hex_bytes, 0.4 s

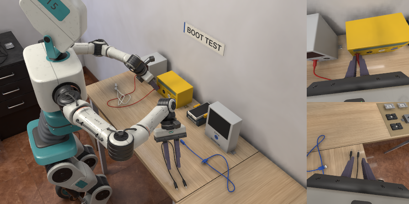R 82 1026 827, 12 86 -49, -97 0 -24, 30. L 9 1055 1417, 44 85 29, 56 0 -83, 11. Base. Camera 1109, 0 63 77, 100 0 0

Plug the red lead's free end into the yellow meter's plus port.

800800800800800800C397FC8047F9800800800CC8800800800
